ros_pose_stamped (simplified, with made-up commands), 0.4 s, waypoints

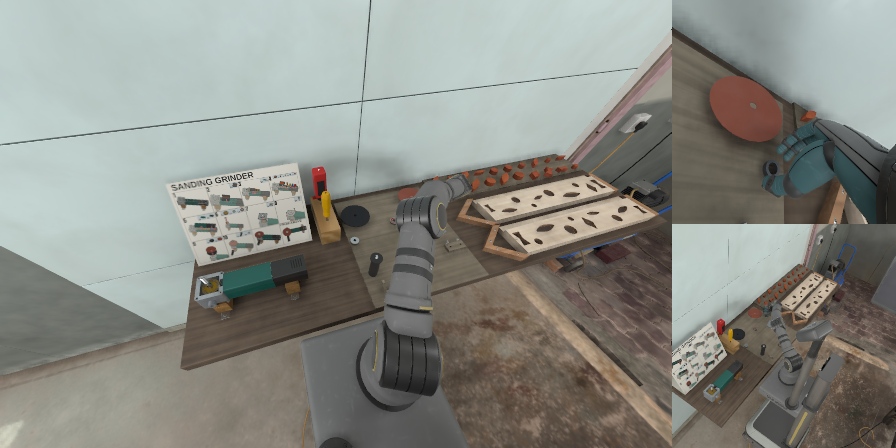R 532 -409 33, 0 0 -100, 88 -47 0, 32, tips 13 17 105, 18 62 105, 4 62 105. Base. Camera 15 137 674, 63 -17 -76, -27 -96 0
pose: {position: {x: 0.5319, y: -0.4091, z: 0.0325}, orientation: {x: -0.858, y: -0.513, z: 0.000, w: 0.002}}
gripper: {position: 0.0322}
thumb: {thumb_x: 0.0129, thumb_y: 0.0169, thumb_z: 0.1047}
index: {index_x: 0.0179, index_y: 0.0617, index_z: 0.1053}
middle: {middle_x: 0.0035, middle_y: 0.0616, middle_z: 0.1054}
base: {forward: 0.0000, left: 0.0000, turn_left: 0.000}

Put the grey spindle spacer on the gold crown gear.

pose: {position: {x: 0.5317, y: -0.4096, z: 0.0201}, orientation: {x: -0.860, y: -0.510, z: 0.001, w: 0.002}}
gripper: {position: 0.0323}
thumb: {thumb_x: 0.0130, thumb_y: 0.0170, thumb_z: 0.1047}
index: {index_x: 0.0179, index_y: 0.0615, index_z: 0.1058}
middle: {middle_x: 0.0035, middle_y: 0.0624, middle_z: 0.1047}
base: {forward: -0.0001, left: 0.0001, turn_left: 0.000}
